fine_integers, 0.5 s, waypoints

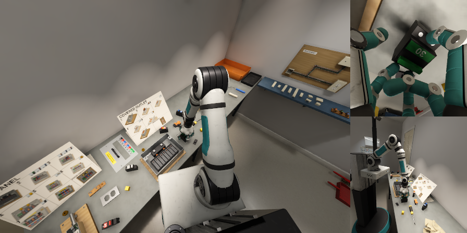R 479 -37 68, 0 0 -100, 20 -98 0, 55, tips 0 -61 147, 53 -17 147, -12 -17 93, -15 20 147, -23 -7 147. Base. Camera 17 169 921, 62 -15 -77, -23 -97 0
47897,-3672,6798,-31238,-3094,52,5488,0,-6114,14662,5254,-1736,14679,-1204,-1665,9342,-1462,1984,14689,-2339,-742,14686,0,0,0

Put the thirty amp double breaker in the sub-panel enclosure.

47947,-3673,6831,-31240,-3119,-66,5056,0,-6230,14689,4079,-1314,14687,-1230,-1694,9382,-1046,1428,14700,-1644,-566,14700,-31,24,-1
